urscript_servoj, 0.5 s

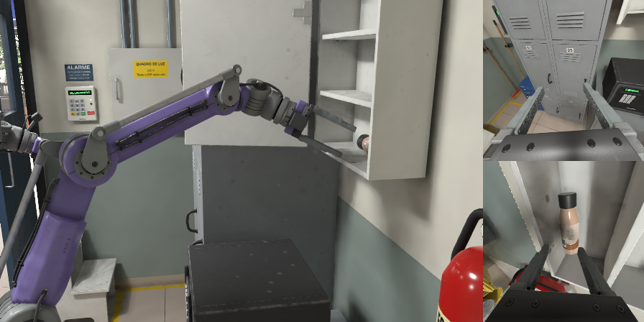R joints 23 21 66 -57 46 163, 578 -570 339, 39 -82 -42, 13 -40 91, 58. L joints 37 -30 87 68 64 99, 393 226 229, 83 -40 -39, -43 -90 2, 80. Torso joints 331. Camera -381 -962 536, 79 57 -24, 58 -81 0
servoj([0.3947, 0.3703, 1.1589, -0.9942, 0.7966, 2.8379]) # right
rq_move(69) # right
servoj([0.6406, -0.5322, 1.5232, 1.1893, 1.1109, 1.7318]) # left
rq_move(0) # left
set_torso([0.331])

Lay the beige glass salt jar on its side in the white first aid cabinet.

servoj([0.3257, 0.1541, 1.1149, -0.8365, 0.9496, 2.7116]) # right
rq_move(0) # right
servoj([0.6391, -0.5324, 1.5229, 1.1888, 1.1096, 1.7322]) # left
